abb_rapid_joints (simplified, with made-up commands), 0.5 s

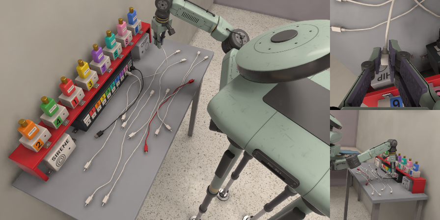R joints 60 107 -65 90 102 -106 39, 743 -103 143, 17 -1 -98, 4 100 -1, 13. Torso joints 601. Base. Camera -11 538 894, 45 -40 -80, -67 -74 0
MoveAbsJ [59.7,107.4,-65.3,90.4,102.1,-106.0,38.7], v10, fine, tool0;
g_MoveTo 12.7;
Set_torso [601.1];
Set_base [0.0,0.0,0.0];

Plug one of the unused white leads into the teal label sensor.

MoveAbsJ [51.5,109.5,-62.1,93.5,107.6,-106.8,33.1], v300, fine, tool0;
g_MoveTo 0.0;
Set_base [0.2,0.1,0.0];
